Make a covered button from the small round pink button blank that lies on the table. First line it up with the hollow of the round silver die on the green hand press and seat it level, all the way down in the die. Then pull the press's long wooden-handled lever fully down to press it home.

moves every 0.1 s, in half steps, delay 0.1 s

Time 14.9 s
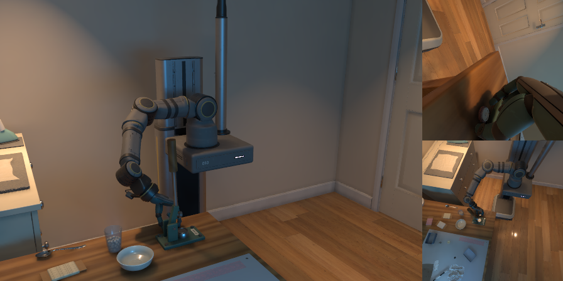C516 R470652534522590462587500549023t512515604i513564605m506537562e439575607

hold
Rt500506500i499496500
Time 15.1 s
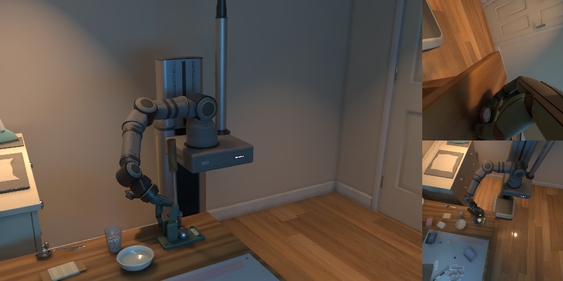C516 R470653535522590462587500549023t512515604i513564605m506537562e439575607

Rt500511500i500490500
Rt500512500i500489500
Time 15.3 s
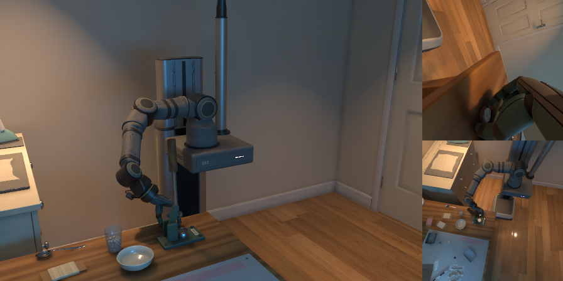C516 R470653535522590462587500549016t513519604i513560605m506537562e439575607

Rt500505500i500494500
Rt501504499i501497499
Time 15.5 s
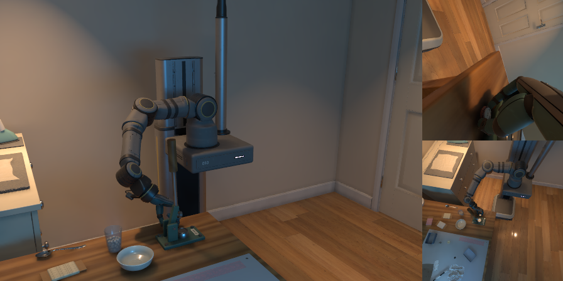C516 R470652535522590462587500549010t512524605i513556605m506537562e439575607

Rt501508497i501492497m500500497
Rt501512496i502489496
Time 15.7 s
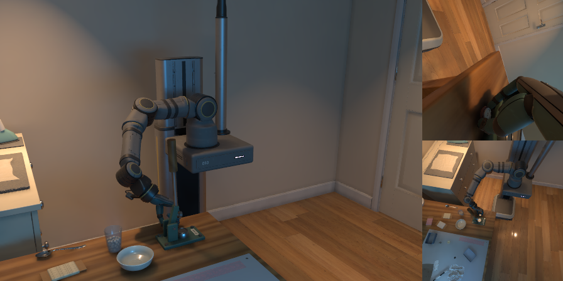C516 R470652535522590462587500549009t513524604i513556605m506537562e439575607

hold
Rt501512497i502489497m500500497
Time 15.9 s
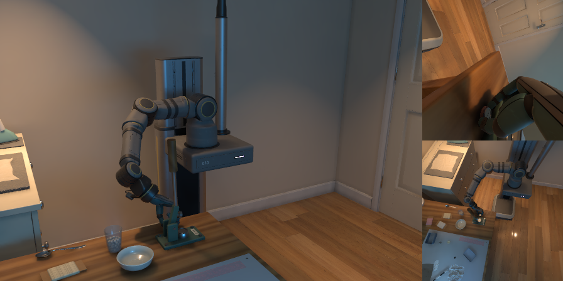C516 R470653535522590462587500549008t513525604i513555604m506537560e439575607

hold
Rm500500497
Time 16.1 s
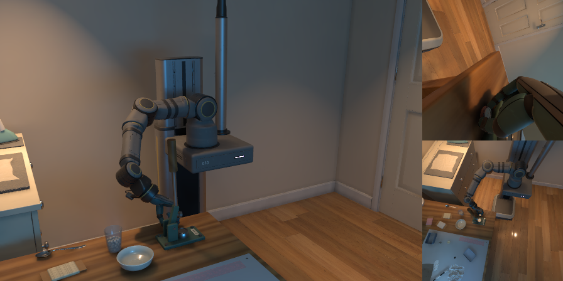C516 R470653534522590462587500549008t513525604i514555604m506537558e439575607

Rm500500497
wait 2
R500484500m500500498
